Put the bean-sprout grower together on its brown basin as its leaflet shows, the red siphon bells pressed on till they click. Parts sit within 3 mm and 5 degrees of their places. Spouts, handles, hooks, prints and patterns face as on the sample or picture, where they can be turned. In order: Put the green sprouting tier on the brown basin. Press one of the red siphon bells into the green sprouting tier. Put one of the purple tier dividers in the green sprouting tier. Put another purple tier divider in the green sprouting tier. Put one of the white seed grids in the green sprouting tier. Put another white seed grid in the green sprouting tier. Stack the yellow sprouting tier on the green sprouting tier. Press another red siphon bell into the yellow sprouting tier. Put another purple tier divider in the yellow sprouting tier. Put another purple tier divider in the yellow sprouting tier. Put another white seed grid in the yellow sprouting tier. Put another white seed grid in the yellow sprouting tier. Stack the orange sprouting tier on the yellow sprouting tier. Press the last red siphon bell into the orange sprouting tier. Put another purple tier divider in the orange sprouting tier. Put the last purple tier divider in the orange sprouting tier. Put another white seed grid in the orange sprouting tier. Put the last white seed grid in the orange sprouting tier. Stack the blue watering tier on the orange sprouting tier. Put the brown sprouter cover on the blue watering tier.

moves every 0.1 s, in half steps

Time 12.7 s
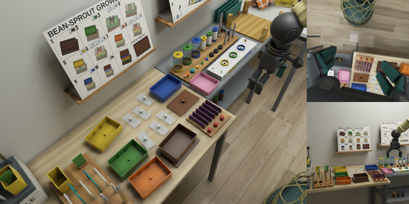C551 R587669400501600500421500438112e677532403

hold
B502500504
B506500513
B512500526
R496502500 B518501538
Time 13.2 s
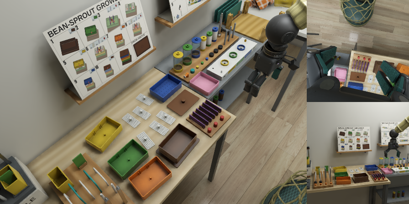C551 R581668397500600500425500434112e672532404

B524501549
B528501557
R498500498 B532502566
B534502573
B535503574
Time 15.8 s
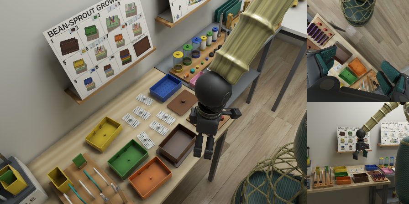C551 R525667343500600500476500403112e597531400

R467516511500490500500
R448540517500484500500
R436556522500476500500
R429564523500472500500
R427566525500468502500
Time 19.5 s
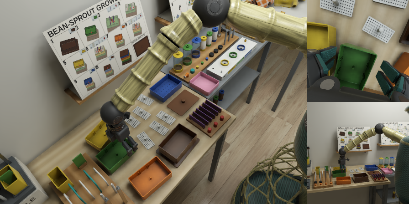C551 R446729376499600502573502432112e534605424

R498500500
hold
hold
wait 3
R500508502
R502516502
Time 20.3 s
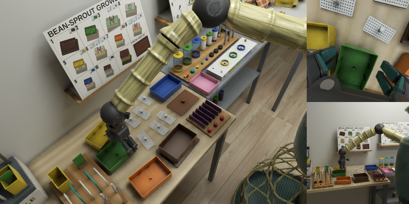C551 R446730376499600502573502432112e534606424

R502524500
R500526500
R498522500e496518504
R498518500
R500512500
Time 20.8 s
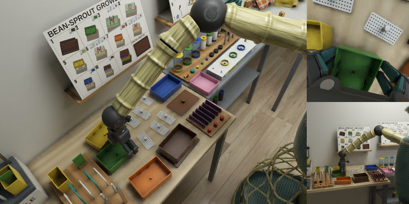C551 R446736376499600502573502432112e533610424

R502506500
R502502498
hold
R500500500
R500500500500500500480
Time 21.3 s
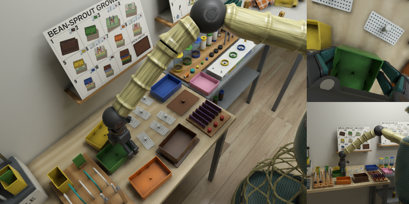C551 R446737376499600502573502432112e533611424

hold
R500498500
hold
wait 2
R500492500
R500482500
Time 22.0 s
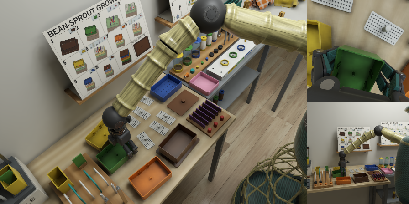C551 R446737376499600502573502432100e533610424

R510462501
R528444503500498502500
R550428505
R570426507e541414532
R581436510500498498500e545418534
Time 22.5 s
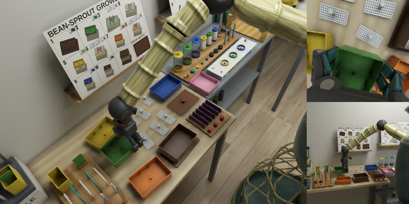C551 R456722377497600502574503432100e540593428

R591454513e545424532
R601470512500498498500e546430528
R605484512498498498500
R607494512498496498500
R607500512
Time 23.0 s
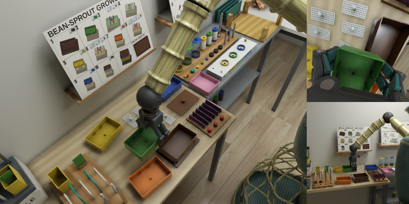C551 R483715381498600502576503435100e552574435

R605502512500498498500
R600502509e536456503
R587504510500498498500e528466503
R569508509e520476500
R546510504e510488497
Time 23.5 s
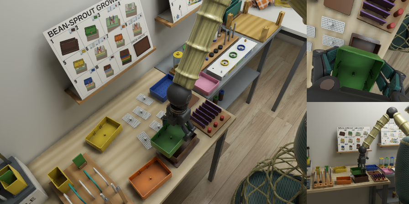C551 R508716384498600502577503436100e561563434

R522514502
R506514501500500500500
hold
hold
hold
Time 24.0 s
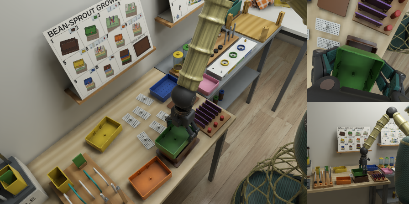C551 R511718384499600502577502436100e560563433

hold
hold
hold
R502498500
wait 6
R504504504
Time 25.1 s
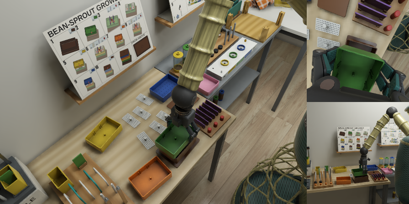C551 R511718384499600502577503436100e561563433

R509508509
R511510511
R511510511
R509510509
R504508504
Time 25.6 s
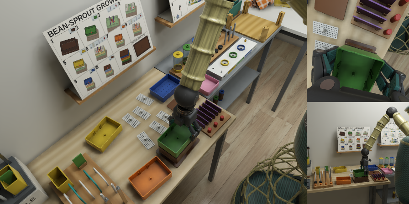C551 R513721387499600502577503436100e560563433

R500508500
R500508498
R500506498
R500504500500500500512
R500502500
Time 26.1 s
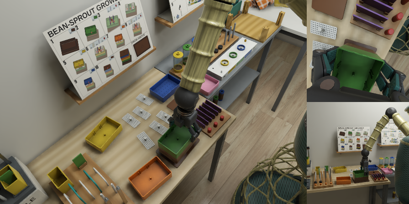C551 R513723387499600502577502436100e559564432

hold
hold
hold
hold
R500486500
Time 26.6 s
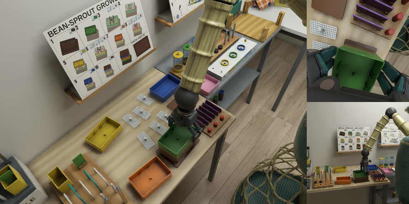C551 R514723387498600502577502436112e559564432

R500472500
R500456500
R504446500e531476529
R517450508
R537462516500500498460
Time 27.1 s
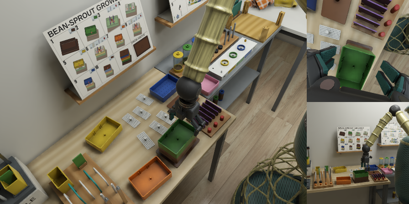C551 R516711388498600502577503436112e566558437

R564478526500500498460
R583494534498500498460
R591516537498500498460e531476509
R589538537498500498460e511486491
R581552534500500498465e495494469
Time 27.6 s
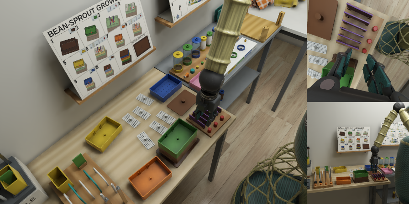C551 R539715397499600500577501436031e575551439

R574554529500500498500e483498448
R560548524
R544542518
R525532508
R510522503
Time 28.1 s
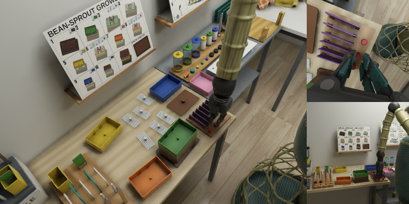C551 R551726402500600500577500436021e569551422

hold
R500504500
hold
hold
hold
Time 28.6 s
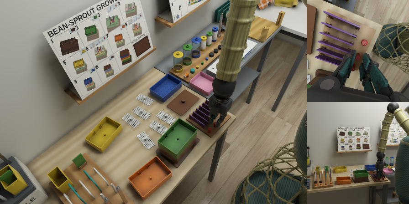C551 R551727402500600501577500436021e568552419

hold
hold
hold
hold
R502512500
R502524500498500500500
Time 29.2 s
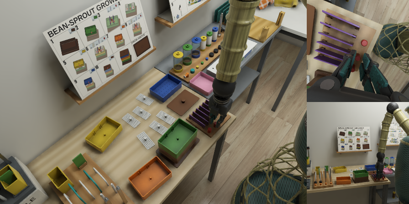C551 R551729402500600500577500436021e567553418

R502530498
R500526498
R502518498
R502508500
hold
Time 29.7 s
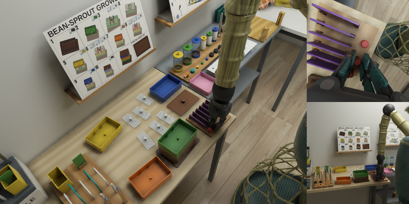C551 R551734402500600500577500436021e562557408

hold
R500500500500500500479
hold
hold
hold
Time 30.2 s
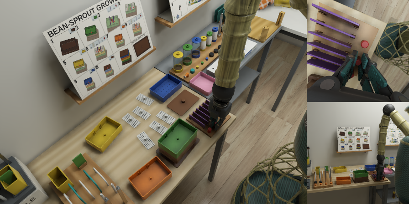C551 R551734402500600500577500436014e562557408

R500498498
R500486498
R498474500500502500500
R490458497500508500500
R479446490500514500500
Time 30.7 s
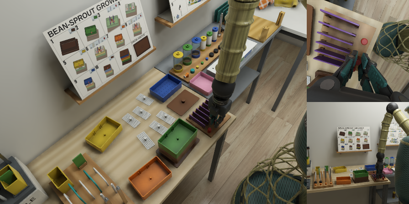C551 R550727402500600500574500432013e566553417

R467444483500524498500
R462450478500532498500e532488567
R460454478500536500500e525488536
R462458478500536500500e521486516
R466464479500536500500e516488503
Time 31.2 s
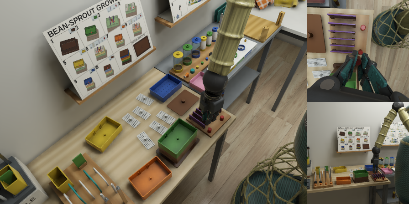C551 R540714396501600500550500413013e575548432

R466470481500536500500
R467474483500536500500
R467478483500536502500
R469482483500536502500
R469484483500536500500
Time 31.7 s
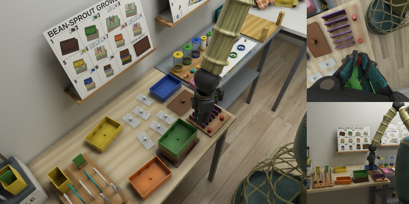C551 R532708392500600500520500402013e577546428

R469488483498536500500
R469492483498534500500
R471494483500534500500
R469494483500536500500
R469498483500536500500
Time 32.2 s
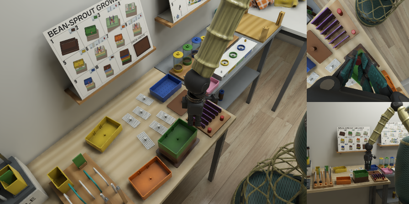C551 R522706387501600500483500401013e576546421

R469500483500536502500e489504467
R467502483500536502500e487506467
R466502481500536500500e485508464
R466504481500534500500e485512464
R462504480500534500500e483512464
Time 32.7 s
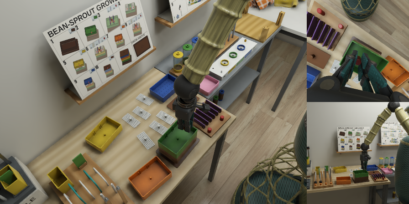C551 R513707382501600500451500413013e572548411

R460506478500534500500e481516464
R462510478500530500500e479518464
R475516486500518502500e482516474
R490516495500508502500e487512489
R498510500
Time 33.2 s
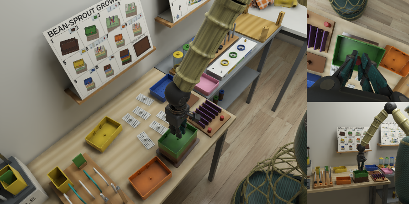C551 R506710378500600500436500424013e567552404

hold
hold
hold
hold
hold
hold
